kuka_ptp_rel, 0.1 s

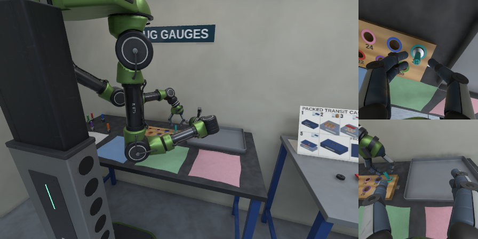R joints 57 -9 116 78 -107 27, 457 -400 180, 93 7 -37, 8 -100 0, 126, tips 0 -75 146, 12 74 147, -12 74 147. L joints -36 45 46 26 -65 132, 606 -211 78, -1 6 -100, 20 -98 -7, 40, tips 0 29 145, 12 -29 146, -12 -28 146. Torso joints 696. Base. Camera -465 -545 577, 89 26 -38, 28 -96 1

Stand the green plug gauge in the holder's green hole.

L: PTP_REL {A1 0.65, A2 -1.23, A3 4.48, A4 -0.41, A5 -3.03, A6 1.33}
L: GRIP(40.5)
